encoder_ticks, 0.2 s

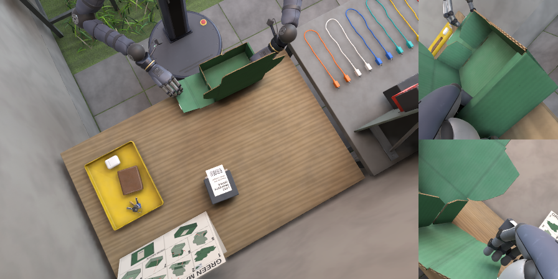R joints -11 44 -7 123 28 -33 14, 492 -243 53, 47 17 -87, 82 29 50, 53, tips 15 12 124, 21 80 125, 4 80 125, -12 81 121, -28 83 109. L joints 67 40 -84 76 111 -53 -76, 576 138 18, 16 -6 -99, 7 100 -5, 4, tips 13 -37 124, 20 -56 125, 4 -56 124, -13 -56 121, -28 -56 110. Torso joints 676. Base. Camera 927 -303 1174, -14 7 -99, 48 88 0
1922,2546,1963,3450,2365,1671,2210,53,15,12,124,21,80,125,4,80,125,-12,81,121,-28,83,109,2813,2500,1098,2913,3313,1448,1185,4,13,-37,124,20,-56,125,4,-56,124,-13,-56,121,-28,-56,110,676,0,0,2048

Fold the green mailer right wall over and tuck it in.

1997,2507,1957,3525,2329,1520,2254,61,15,6,124,21,85,125,4,85,125,-12,86,121,-27,86,109,2799,2491,1089,2895,3309,1448,1173,0,16,-58,116,20,-45,122,4,-54,123,-12,-55,120,-28,-54,110,675,0,0,2048
